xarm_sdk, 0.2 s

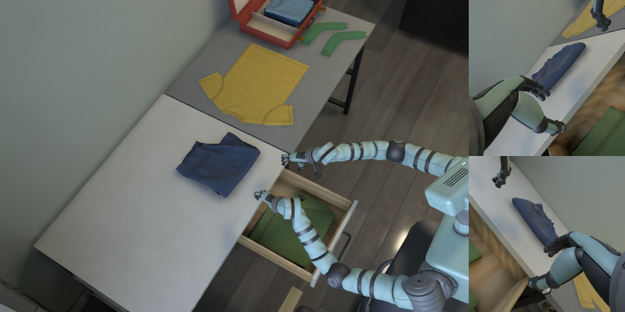R 723 -68 217, 20 4 -98, 96 18 21, 54, tips 13 6 105, 18 72 106, 3 73 105. L 732 130 220, 21 -3 -98, -96 17 -21, 54, tips 12 -6 104, 18 -73 105, 3 -73 105. Base. Camera 315 842 1955, 31 -41 -86, -85 -53 -6
right.set_servo_cartesian([723.5, -67.5, 217.2, 168.0, -0.1, 100.4])
right.set_gripper_position(569)
right.move_thumb(12.7, 5.9, 104.7)
right.move_index(17.5, 72.3, 105.5)
right.move_middle(3.4, 72.8, 105.4)
left.set_servo_cartesian([732.1, 130.4, 219.6, -167.9, 0.1, -100.1])
left.set_gripper_position(571)
left.move_thumb(12.5, -6.0, 104.4)
left.move_index(18.0, -72.6, 105.5)
left.move_middle(3.5, -72.8, 104.8)
base.move(0.0, 0.0, 0.0)

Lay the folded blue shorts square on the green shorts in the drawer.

right.set_servo_cartesian([722.6, -67.5, 217.8, 168.0, -0.1, 100.3])
right.set_gripper_position(572)
right.move_thumb(12.8, 5.6, 104.7)
right.move_index(17.6, 72.4, 105.5)
right.move_middle(3.4, 72.0, 105.4)
left.set_servo_cartesian([731.2, 130.5, 220.2, -167.9, 0.1, -100.1])
left.set_gripper_position(572)
left.move_thumb(12.6, -6.1, 104.3)
left.move_index(17.9, -72.8, 105.4)
left.move_middle(3.5, -73.0, 104.8)
base.move(3.2, 0.0, 0.0)
